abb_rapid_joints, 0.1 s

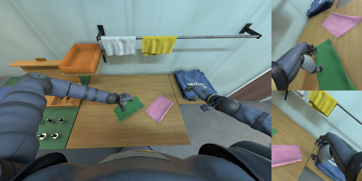R joints -61 77 29 123 20 -15 57, 435 -368 1035, 33 16 -93, 92 18 35, 37, tips 15 21 124, 21 73 125, 4 73 125, -13 74 121, -28 75 109. L joints 79 28 -128 99 17 -25 75, 469 45 884, 1 -2 -100, -64 77 -2, 55, tips 15 -12 124, 21 -82 125, 4 -82 126, -13 -82 121, -27 -84 109. Torso joints 852. Base. Head -3 55. Camera 123 -3 1553, 58 -3 -81, -5 -100 0
T_ROB_R: MoveAbsJ [-60.9,76.5,29.5,123.0,20.2,-14.6,56.8], vmax, fine, tool0;
T_ROB_R: g_MoveTo 37.4;
T_ROB_R: Set_thumb [14.8,20.8,124.1];
T_ROB_R: Set_index [21.0,73.1,125.2];
T_ROB_R: Set_middle [3.8,73.4,125.3];
T_ROB_R: Set_ring [-12.5,73.6,121.5];
T_ROB_R: Set_little [-27.8,75.4,109.5];
T_ROB_L: MoveAbsJ [78.7,28.1,-128.2,98.8,17.5,-24.5,74.9], vmax, fine, tool0;
T_ROB_L: g_MoveTo 54.6;
T_ROB_L: Set_thumb [15.2,-12.1,124.3];
T_ROB_L: Set_index [21.1,-81.6,125.1];
T_ROB_L: Set_middle [3.5,-81.7,125.6];
T_ROB_L: Set_ring [-12.9,-82.1,121.1];
T_ROB_L: Set_little [-27.2,-84.3,109.4];
Set_torso [852.2];
Set_base [0.0,0.0,0.0];
Set_head [-2.8,54.5];

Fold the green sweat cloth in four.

T_ROB_R: MoveAbsJ [-67.3,73.5,39.9,122.0,35.5,-15.3,42.7], vmax, fine, tool0;
T_ROB_R: g_MoveTo 37.1;
T_ROB_R: Set_thumb [14.9,21.4,124.1];
T_ROB_R: Set_index [21.0,72.3,125.2];
T_ROB_R: Set_middle [3.9,72.7,125.2];
T_ROB_R: Set_ring [-12.5,73.2,121.4];
T_ROB_R: Set_little [-27.8,75.3,109.5];
T_ROB_L: MoveAbsJ [81.0,24.9,-132.0,95.3,19.9,-19.0,72.5], vmax, fine, tool0;
T_ROB_L: g_MoveTo 55.4;
T_ROB_L: Set_thumb [15.1,-11.7,124.3];
T_ROB_L: Set_index [21.1,-82.2,125.1];
T_ROB_L: Set_middle [3.6,-81.8,125.6];
T_ROB_L: Set_ring [-12.9,-82.3,121.1];
T_ROB_L: Set_little [-27.5,-83.8,109.4];
Set_base [0.2,0.0,0.0];
Set_head [-2.7,54.5];
